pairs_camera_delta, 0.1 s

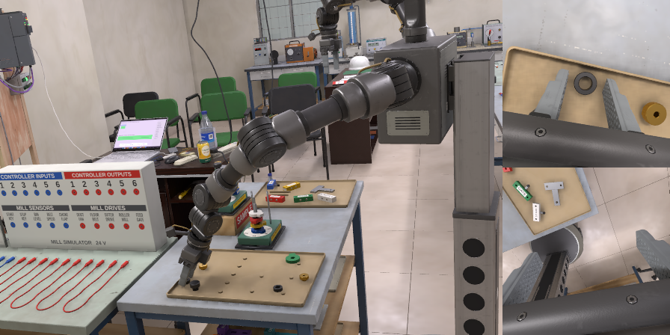R 326 -401 2201, 12 95 27, 45 -30 84, 110. L -191 324 1600, -31 87 39, 31 -30 90, 41. Base. Camera 746, -12 -95 -27

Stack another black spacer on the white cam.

R: position x=+0 y=+0 z=+0 | L: position x=+1 y=+0 z=+0 grip=-32 | base forward=+0 left=+0 turn_left=+0.0
